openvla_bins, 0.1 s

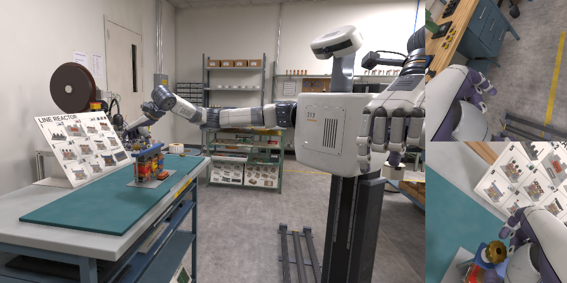R -285 32 990, -3 98 19, -97 -7 21, 29, tips 15 16 108, 17 76 108, 6 44 66, -10 41 57, -22 41 52. L 265 31 418, -2 98 17, 87 -7 49, 45, tips 15 -6 124, 15 -88 126, 7 -44 74, -10 -40 66, -21 -39 60. Base. Camera 1223, 2 -98 -18

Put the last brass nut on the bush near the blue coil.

128 128 128 128 128 128 84 128 128 128 128 128 128 128 129 129 128 128 128 128 128 128 128 128 128 128 128 128 119 128 128 128 128 128 128 128 128 128 128 128 128 128 128 128 128 128 128
